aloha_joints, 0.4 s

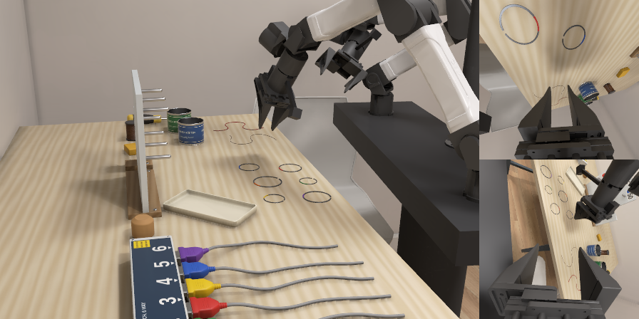R joints -36 -54 155 63 41 63, 216 -222 171, 59 51 -63, 79 -20 58, 75. L joints 50 37 79 30 88 -27, 409 -96 90, 33 -44 -83, 94 26 23, 31. Camera 583 1233 476, -7 -94 -33, -100 8 0
[0.876, 0.647, 1.384, 0.527, 1.538, -0.477, 0.42, -0.620, -0.950, 2.711, 1.097, 0.711, 1.103, 1.00]

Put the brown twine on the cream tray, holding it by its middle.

[0.905, 0.931, 1.043, 0.458, 1.430, -0.317, 0.42, -0.620, -0.950, 2.711, 1.097, 0.711, 1.103, 1.00]
